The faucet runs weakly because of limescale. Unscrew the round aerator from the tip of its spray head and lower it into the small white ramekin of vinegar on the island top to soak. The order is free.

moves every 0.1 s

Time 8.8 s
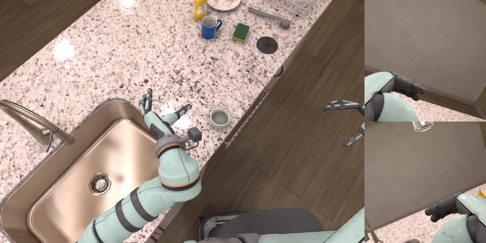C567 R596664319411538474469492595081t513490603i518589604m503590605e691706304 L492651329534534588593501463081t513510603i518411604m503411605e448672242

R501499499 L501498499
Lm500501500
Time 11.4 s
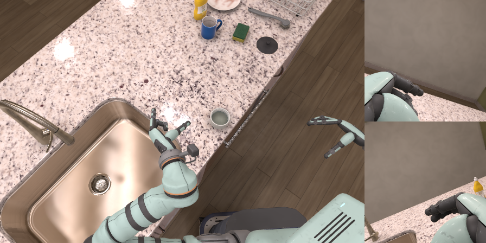C567 R596689319411538474469492595081t513490603i518589604m503590605e703717297 L492676329534534588593501463061t513511603i513411604m505463563e447700246

hold
hold
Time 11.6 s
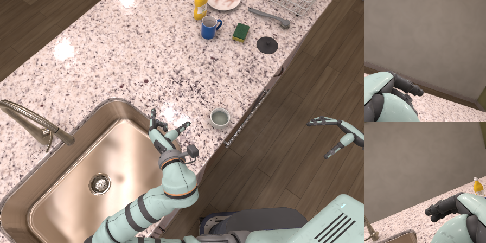C567 R596689318411538474469492595081t513490603i518589604m503590605e703717297 L492676329534534588593501463061t513511603i513411604m505463563e447700246

L496499499501500500500t500494501i499505501
L488498499502501499500t500489501i499511501
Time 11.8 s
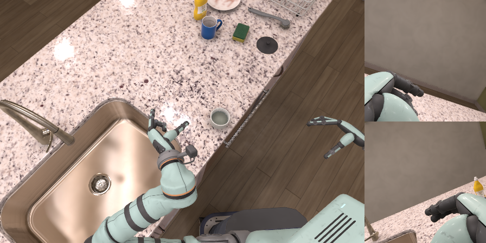C567 R596689319411538474469492595081t513490603i518589604m503590605e702717297 L490676329535533588593502463057t513508604i513414605m505463563e447701246

L477498498503501497500t500488501i500512501
L466498496504502496500t500494500i500506500
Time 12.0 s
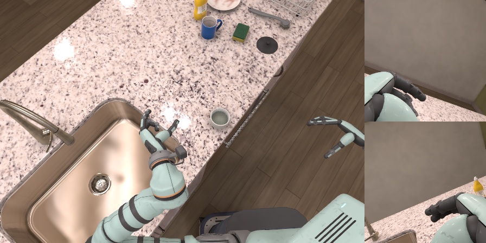C567 R596689319411538474469492595081t513490603i518589604m503590605e702717297 L484676329537530588592500462045t513500605i513422605m505463563e445708247

L458500495506502495500t500495500i500505500
L452503493508502494500t500494500i500506500m500500499
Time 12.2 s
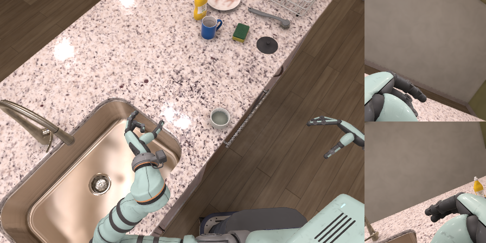C567 R596689319411538474469492595081t513490603i518589604m503590605e702717297 L474676328540524589591498460042t513498604i513424605m505463563e445720248

L450507492509501494500t501485500i501516500m500500497
L451510492510501494500t500495500i500505500m500500499
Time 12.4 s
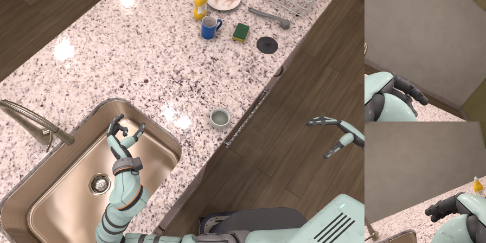C567 R596689319411538474469492595081t513490603i518589604m503590605e702717297 L463678326542516589591496458030t513491605i513433605m505463561e447734250

L452512491512501494500t500502500i500496500m500500501e520555514
L453515490513500494500e524551517
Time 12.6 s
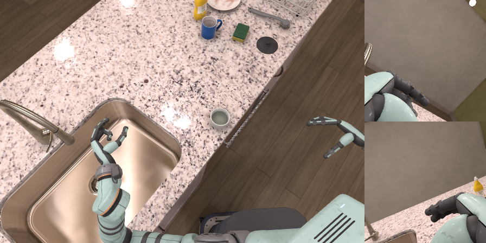C567 R596689319411538474469492595081t513490603i518589604m503590605e702717297 L452680324544505590590496457034t513492605i513429605m505463562e451746252

L454519491513500494500i500494500m500500501e526545517
L454521492514499494500e527539518
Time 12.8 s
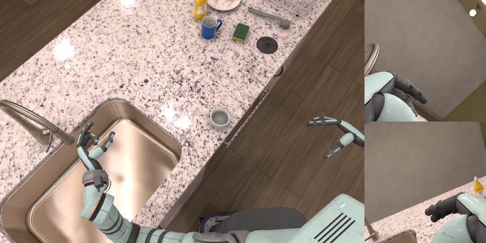C567 R596689319411538474469492595081t513490603i518589604m503590605e702717297 L441685323544494590590496456038t513495605i513426605m505463563e457756256

L456523492515498494500e529533520
L458525493516498493500e529528522
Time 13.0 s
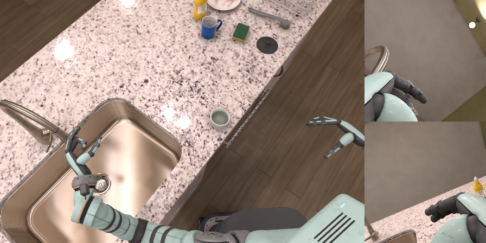C567 R596689319411538474469492595081t513490603i518589604m503590605e702717297 L431690321542481589590497457039t513495605i513426605m505463563e463763260

L459528494517498493500e528522523
L462529495517497493500e526517523
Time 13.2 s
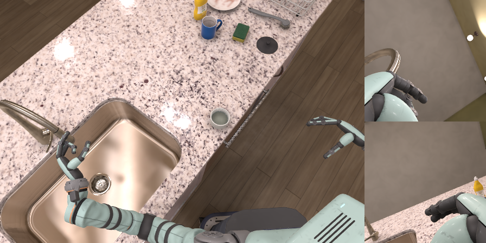C567 R596689319411538474469492595081t513490603i518589604m503590605e702717297 L422697320540468586590497457039t513495605i513426605m505463563e470769265

L465529496517496493500e524512523
L468530497517496494500e522508523
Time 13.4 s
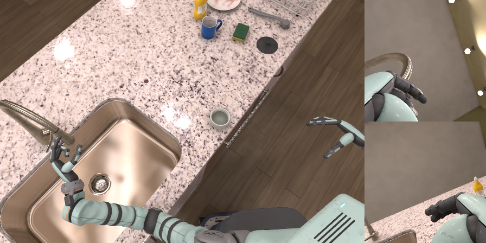C567 R596689319411538474469492595081t513490603i518589604m503590605e702717297 L414704320535455582591498459039t513495605i513426605m505463563e475771270

L473531498516496494500e520505523
L476531498516495493500e519502522
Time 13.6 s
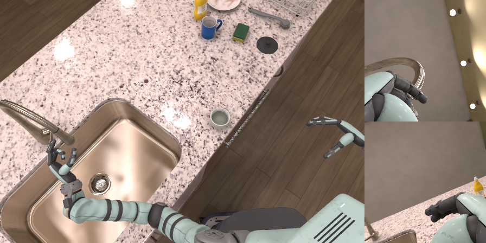C567 R596689319411538474469492595081t513490603i518589604m503590605e702717297 L408711319531444577592498462039t513495605i513426605m505463563e479773275

L480532498516495492500e519501521
L485533499516494492500
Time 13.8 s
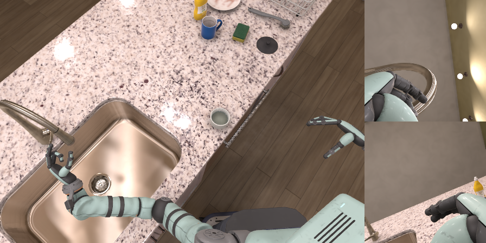C567 R596689319411538474469492595081t513490603i518589604m503590605e703717297 L403718319524433570594497465039t513495605i513426605m505463563e483773279

L489534500516494493500
L492533501515494493500
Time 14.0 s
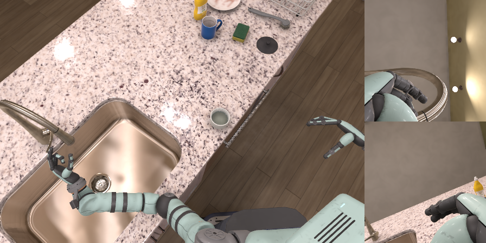C567 R596689319411538474469492595081t513490603i518589604m503590605e703717297 L401726319517424563595496469039t513495605i513426605m505463563e487773283

L494532502515493492500
L496531503514493491500e515492522
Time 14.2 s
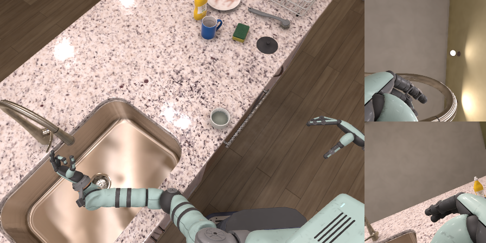C567 R596689319411538474469492595081t513490603i518589604m503590605e703717297 L399733320509416554596493474039t513495605i513426605m505463563e491772287

L499529505514493491500
L501526507514493492500
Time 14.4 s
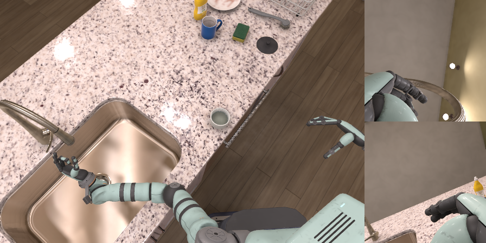C567 R596689319411538474469492595081t513490603i518589604m503590605e703717297 L399740321500411545597489478039t513495605i513426605m505463563e494770292

L502523510514493492500
L503519512514493491500
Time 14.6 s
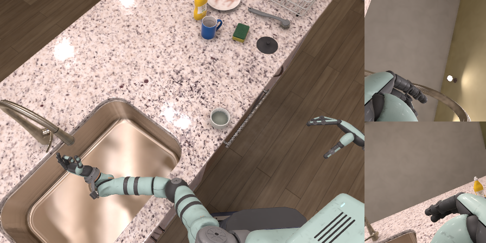C567 R596689319411538474469492595081t513490603i518589604m503590605e703717297 L399745323492407535597485482039t513495605i513426605m505463563e496767296

L505515516513493491500
L507510519512494492500
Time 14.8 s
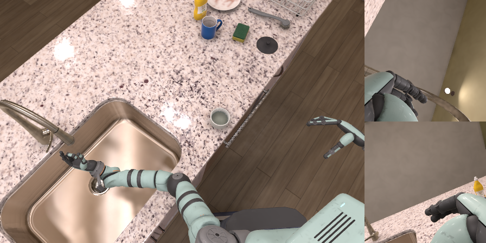C567 R596689319411538474469492595081t513490603i518589604m503590605e703717297 L400748327484404525597480485039t513495605i513426605m505463563e497764300

L507505519511495493500
L506501517509496494500
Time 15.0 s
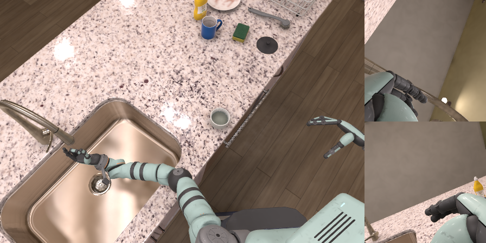C567 R596689319411538474469492595081t513490603i518589604m503590605e703717297 L401749331479404517596476487039t513495605i513426605m505463563e499760304

L505498513506497496500
L503497509504498497500
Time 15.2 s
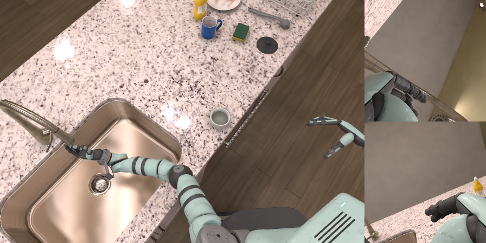C567 R596689319411538474469492595081t513490603i518589604m503590605e703717297 L402749334476404512596474488039t513495605i513426605m505463563e499757306

L501497504
hold
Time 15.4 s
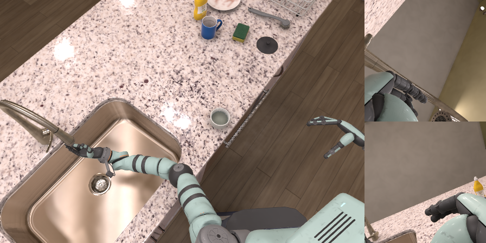C567 R596689319411538474469492595081t513490603i518589604m503590605e703717297 L402749334475404511596473488039t513495605i513426605m505463563e499756307

hold
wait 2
L501498498
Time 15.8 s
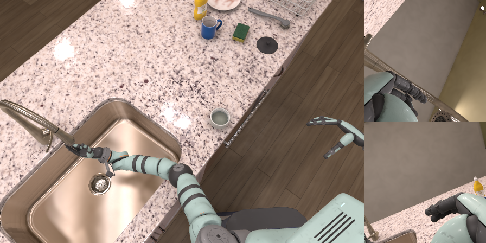C567 R596689319411538474469492595081t513490603i518589604m503590605e703717297 L402749334475404511596473488039t513495605i513426605m505463563e499756307

L501497497
hold
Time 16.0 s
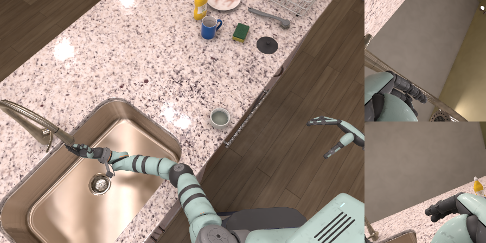C567 R596689319411538474469492595081t513490603i518589604m503590605e703717297 L402749334475404512596473488039t513495605i513426605m505463563e500756307

hold
hold
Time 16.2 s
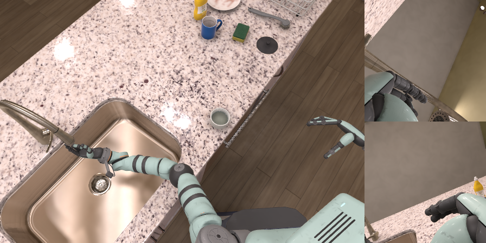C567 R596689319411538474469492595081t513490603i518589604m503590605e703717297 L402749334475404512596473488039t513495605i513426605m505463563e500756307

L499497500500497500500
L498495501499494501500t500497500i500503500
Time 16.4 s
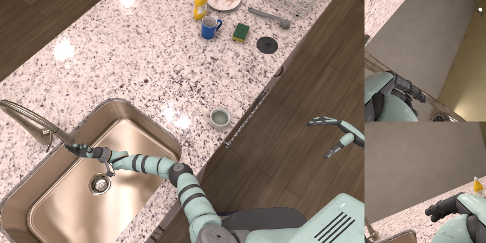C567 R596689319411538474469492595081t513490603i518589604m503590605e703717297 L402748334475404511596474491039t513495605i513426605m505463563e499756307

L498493503498492501500t500495500i500504500
L497491503497490501500t500487500i500512500m500500497
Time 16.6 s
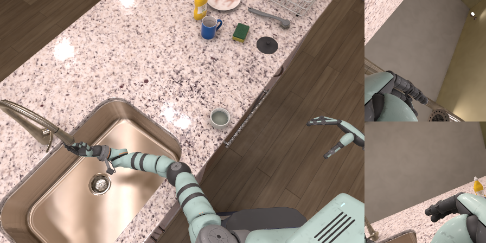C567 R596689319411538474469492595081t513490603i518589604m503590605e703717297 L401747335475404511597474498034t513492605i513429605m505463562e497754308

L497491502497489501500t500497500i500503500m500501500
L497491501497489501500t500494500i500507500m500500499
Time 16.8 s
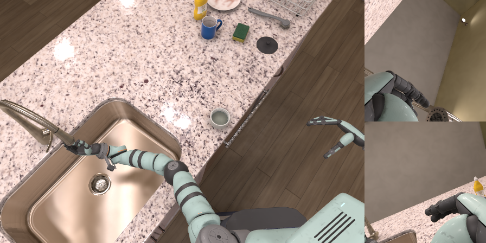C567 R596689319411538474469492595081t513490603i518589604m503590605e703717297 L401745336474404511597475508027t513488605i513433606m505464561e495752308

L498491500497489502500t500503500i500498500m500500501
L499493500497489502500t500499500i500503500
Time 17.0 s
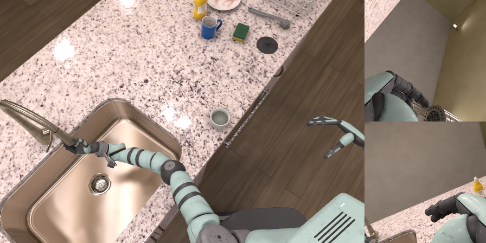C567 R596689319411538474469492595081t513490603i518589604m503590605e703717297 L400744336475404511596477517026t513488605i513434606m505463562e492750308

L500496499497489501500t500496500i500505500m500500501
L500498498498489501500i500505500
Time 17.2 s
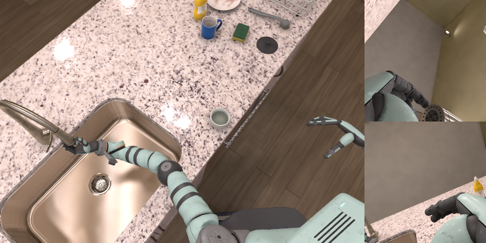C567 R596689319411538474469492595081t513490603i518589604m503590605e703717297 L400744336475404511594478525023t513486605i513437606m505463562e490749308

L501498499t500495500i500505500
Lt500499500i500506500
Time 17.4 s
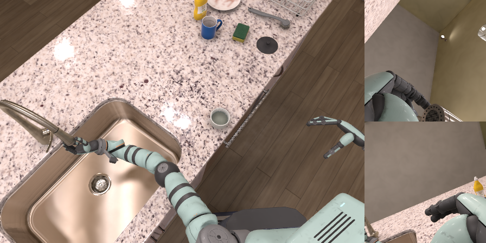C567 R596689319411538474469492595081t513490603i518589604m503590605e703717297 L400744336475404511593478528021t513485605i513439606m505464562e487748307

Lt500495499i500506499
Lt501484496i502517495m500500498
L501498499500501500500t502473492i504526491m500500497
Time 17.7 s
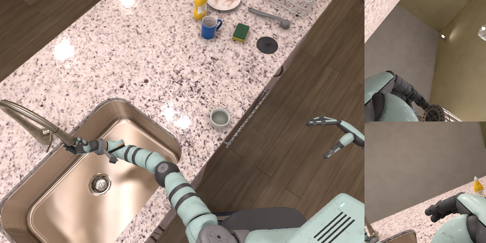C567 R596689319411538474469492595081t513490603i518589604m503590605e703717297 L400743336475404511594478528019t513483604i513440605m505464561e487748307

L501498499500503500500t502470490i504528489
L501498498502509499500i504529489m500500497
